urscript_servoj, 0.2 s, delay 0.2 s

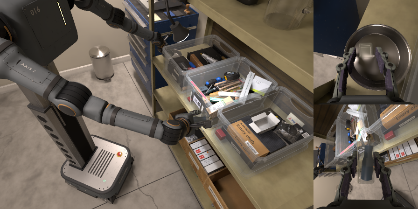R joints 46 -7 36 54 -65 153, 687 44 261, 28 81 -52, 38 -59 -71, 34. L joints 3 44 32 19 -22 -126, 325 764 45, 23 59 -77, 92 -38 -2, 46. Torso joints 909. Camera 713 -482 907, -25 62 -75, 93 36 -1
servoj([0.8115, -0.1299, 0.6309, 0.9369, -1.1267, 2.6785]) # right
rq_move(174) # right
servoj([0.0593, 0.7741, 0.5580, 0.3232, -0.3883, -2.2027]) # left
rq_move(144) # left
set_torso([0.909])

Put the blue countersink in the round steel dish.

servoj([0.6187, -0.1310, 0.9442, 0.8923, -1.2359, 2.7360]) # right
rq_move(255) # right
servoj([-0.2835, 0.9216, 0.9950, 0.3474, -0.5440, -1.9058]) # left
